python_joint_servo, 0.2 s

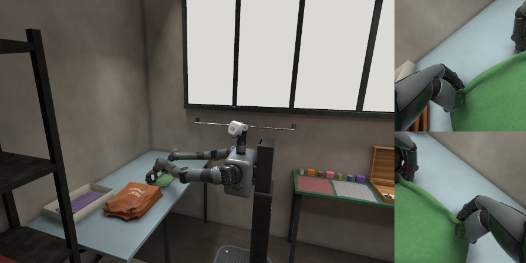R joints 55 41 -46 69 50 -61 34, 753 -224 818, -5 7 -100, 100 2 -5, 8, tips 18 39 120, 25 62 123, 6 65 123, -14 63 121. L joints 78 12 -73 44 53 -57 58, 763 -34 817, -4 -6 -100, -100 -2 4, 6, tips 18 -40 120, 25 -61 123, 6 -64 123, -14 -63 121. Torso joints 549. Base. Camera -167 1368 1680, 35 -90 -26, -93 -36 -1
right.servo_j([0.961, 0.713, -0.795, 1.203, 0.878, -1.073, 0.589])
right.gripper.move(0.008)
right.move_thumb(0.018, 0.039, 0.120)
right.move_index(0.025, 0.062, 0.123)
right.move_middle(0.006, 0.065, 0.123)
right.move_ring(-0.014, 0.063, 0.121)
left.servo_j([1.362, 0.204, -1.270, 0.764, 0.925, -1.000, 1.018])
left.gripper.move(0.006)
left.move_thumb(0.018, -0.040, 0.120)
left.move_index(0.025, -0.061, 0.123)
left.move_middle(0.006, -0.064, 0.123)
left.move_ring(-0.014, -0.063, 0.121)
torso.move(0.549)
base.move(0.000, 0.000, 0.000)

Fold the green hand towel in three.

right.servo_j([0.951, 0.716, -0.796, 1.211, 0.875, -1.073, 0.594])
right.gripper.move(0.000)
right.move_thumb(0.018, 0.045, 0.118)
right.move_index(0.024, 0.056, 0.121)
right.move_middle(0.006, 0.061, 0.122)
right.move_ring(-0.014, 0.060, 0.121)
left.servo_j([1.355, 0.204, -1.271, 0.769, 0.921, -1.002, 1.022])
left.gripper.move(0.000)
left.move_thumb(0.019, -0.044, 0.118)
left.move_index(0.025, -0.056, 0.122)
left.move_middle(0.006, -0.061, 0.123)
left.move_ring(-0.014, -0.061, 0.121)
